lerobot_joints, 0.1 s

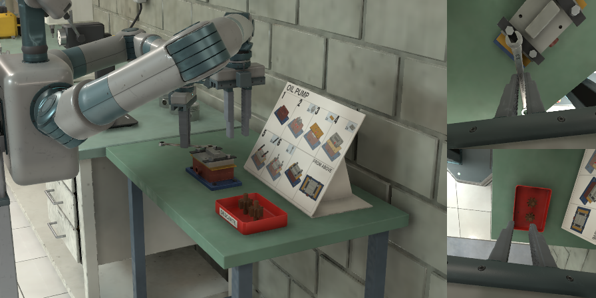R joints 138 53 -120 118 -62 87 147, 480 -302 244, 0 0 -100, 100 0 0, 30. L joints 96 33 -90 120 95 -90 50, 500 112 92, 1 0 -100, -59 -81 0, 13. Torso joints 642. Camera -249 -1834 756, 39 87 -31, 91 -41 0
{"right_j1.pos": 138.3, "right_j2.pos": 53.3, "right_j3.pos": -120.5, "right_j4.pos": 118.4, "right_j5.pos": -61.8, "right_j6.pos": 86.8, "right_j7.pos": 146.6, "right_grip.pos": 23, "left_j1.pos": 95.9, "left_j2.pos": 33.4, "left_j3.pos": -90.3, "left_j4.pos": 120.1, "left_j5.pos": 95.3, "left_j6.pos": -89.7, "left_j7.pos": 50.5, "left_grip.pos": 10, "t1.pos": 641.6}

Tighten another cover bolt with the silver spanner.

{"right_j1.pos": 138.3, "right_j2.pos": 53.3, "right_j3.pos": -120.5, "right_j4.pos": 118.4, "right_j5.pos": -61.8, "right_j6.pos": 86.8, "right_j7.pos": 146.6, "right_grip.pos": 23, "left_j1.pos": 95.9, "left_j2.pos": 33.0, "left_j3.pos": -90.3, "left_j4.pos": 118.7, "left_j5.pos": 95.1, "left_j6.pos": -89.7, "left_j7.pos": 49.6, "left_grip.pos": 0, "t1.pos": 641.7}
